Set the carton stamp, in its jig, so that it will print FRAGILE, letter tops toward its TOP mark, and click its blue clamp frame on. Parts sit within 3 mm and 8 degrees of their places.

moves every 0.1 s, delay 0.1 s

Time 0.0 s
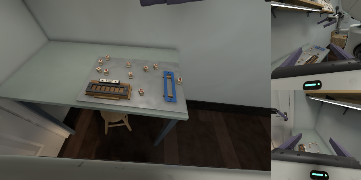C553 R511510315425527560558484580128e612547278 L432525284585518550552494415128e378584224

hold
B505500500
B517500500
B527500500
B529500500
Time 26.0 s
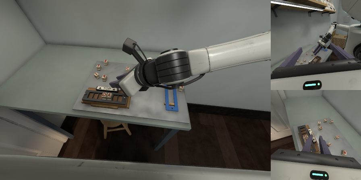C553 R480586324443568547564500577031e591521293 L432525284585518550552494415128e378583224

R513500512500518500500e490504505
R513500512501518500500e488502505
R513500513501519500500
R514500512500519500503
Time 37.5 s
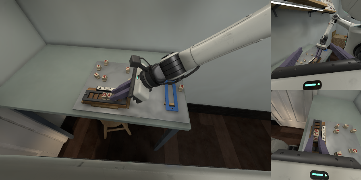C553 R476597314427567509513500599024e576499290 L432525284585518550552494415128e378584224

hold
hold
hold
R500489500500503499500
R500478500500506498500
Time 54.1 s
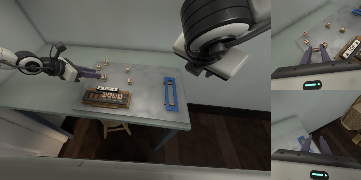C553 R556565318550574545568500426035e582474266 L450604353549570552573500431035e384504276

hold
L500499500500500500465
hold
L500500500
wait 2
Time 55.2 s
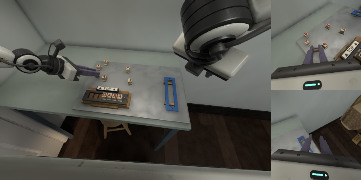C553 R556565317550574545568500426035e582474266 L450601353549570552573500431021e382503274

L501469494502513500500e472532474
L504472487502516499500
L508477480502518498500
L510484475503518498500
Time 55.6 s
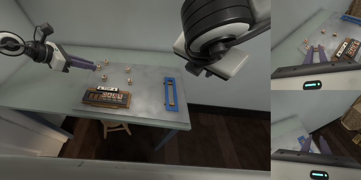C553 R556565317549574545568500426035e582474266 L451588350557569544560501420021e371515263

L511490472503518498500e493510489
L511495470502518498500e496506493
L511499470501518499500e498502496
L511501470501518498500e499501498
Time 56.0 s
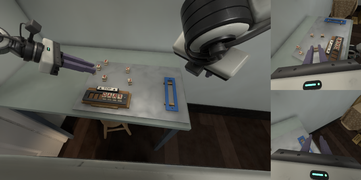C553 R556565318550574545568500426035e582474266 L455583338569566529536504407021e367521258

L511501470502518498500e501499501
L511502470502518498500e501500502
L510505471501517498500e502501505
L509508475501516498500e504499509
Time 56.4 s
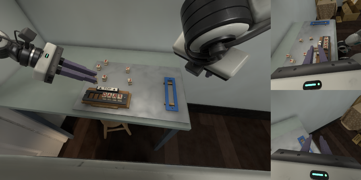C553 R556565318550574545568500426035e582474266 L460583325577563511510506401021e367521258

L507511480501514498500e505498511
L504512487500510499500e504497509
L502511494500506499500e505497510
L500508498e504497507
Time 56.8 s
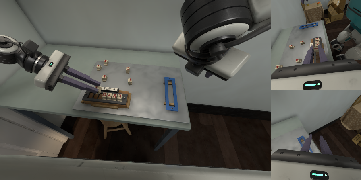C553 R556565318550574545568500426035e582474266 L463587316579561496490507401021e369520261

L500504499e502496502
L500501500e501495500
L500501500500500501500e501497501
Le502496502
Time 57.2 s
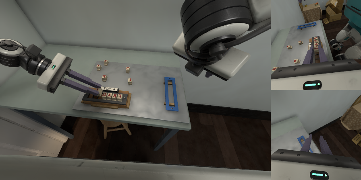C553 R556565317550574545568500426035e582474266 L463590315579561494487507401021e370518263

hold
hold
hold
L499506500
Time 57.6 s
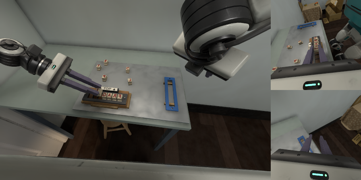C553 R556565318550574545568500426035e582474266 L463590315579561494487507401021e370517264

L499512500
L500512500
L500508500
L499505499e502498503
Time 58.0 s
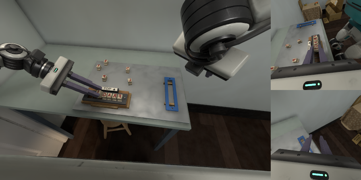C553 R556565317550574545568500426035e582474266 L463594315579561494487506401021e371519265

L499503498e502496502
L498504498e503496503
L497504499499501503500e504493504
L499503500498501505500e508488508
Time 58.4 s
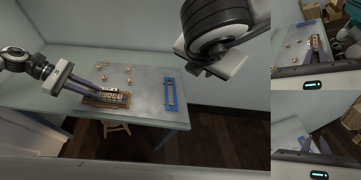C553 R556565318550574545568500426035e581474266 L463595315579561494487507401021e371518265

L501504501497500507500
L502504501497500508500
L502503501497500507500
hold
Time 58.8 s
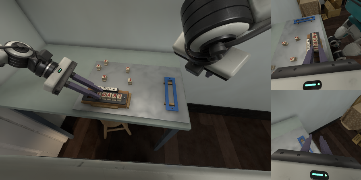C553 R556565317550574545568500426035e582474266 L463597315573568491486502401021e375512270

L500502500500500501500
hold
hold
L500502500500500501510
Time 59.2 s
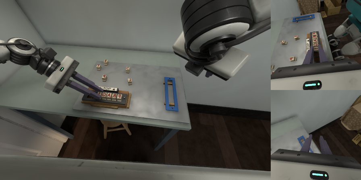C553 R556565318550574545568500426035e582474266 L463597315571570490486500401021e377510271

L500502500500500500507
L500502500500500500500
hold
L501500500
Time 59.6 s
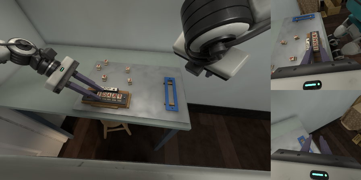C553 R556565317550574545568500426035e582474266 L463597315570570490486500401031e377510271

hold
hold
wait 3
L500488500
L503475502500498500503
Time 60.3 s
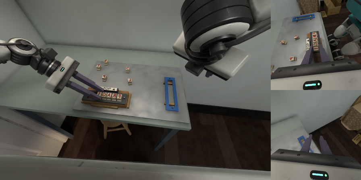C553 R556565318550574545568500426035e582474266 L463597315570570490486500401028e377509271

L514472512500495500500
L527477523500492500505
L536487531500491500500
L539496534500490499507
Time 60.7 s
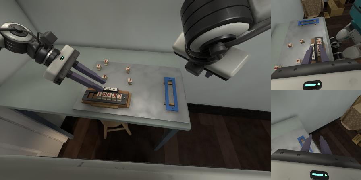C553 R556565318550574545568500426035e582474266 L469586321571571495493500400028e381503272

L540500535500490499500
L540504535500490499500
L535512530501490499500
L527519524501491500500
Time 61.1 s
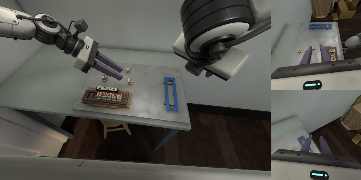C553 R556565317550574545568500426035e582474266 L487586335571570505507499400035e394501285

L514520514501493500500
L504518506501496499500
L500513501500498499500
L499507500
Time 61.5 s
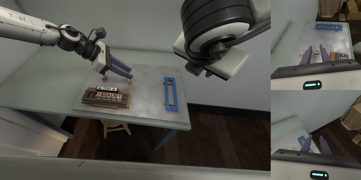C553 R556565318550574545568500426035e581474266 L495594342570570512517500401035e401505292

hold
L500501500
hold
hold
hold
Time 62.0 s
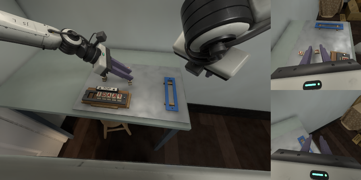C553 R556565318550574545568500426035e582474266 L495596342570570512518500402035e401506292

L500506500
L499512499
L499516499
L500515500
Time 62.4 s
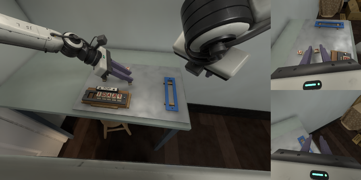C553 R556565318550574545568500426035e582474266 L494599342570570512518500402035e401508293

L500512500
L500508500
hold
hold
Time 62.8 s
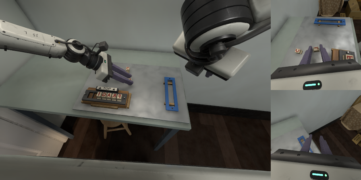C553 R556565318550574545568500426035e582474266 L494604342570570512518500402035e401512295

hold
L500500500500500500465
hold
hold
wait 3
